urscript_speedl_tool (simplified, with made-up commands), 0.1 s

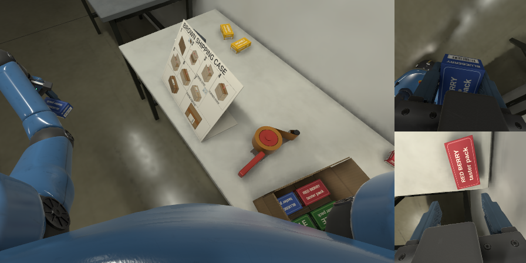R 826 573 180, 0 100 0, 77 0 63, 70. L -601 604 446, 0 100 -1, 30 1 95, 62. Base. Head 0 61. Camera 1480, 0 88 48, 100 0 0

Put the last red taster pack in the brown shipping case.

right: speedl(in_tool([0.125, 0.057, 0.048, 0.00, -0.02, -0.23]), a=5)
right: rq_move(64)
left: speedl(in_tool([0.000, 0.000, 0.000, 0.00, 0.00, 0.00]), a=5)
left: rq_move(131)
set_base([0.000, 0.000, 0.00])
set_head([0.00, 0.00])
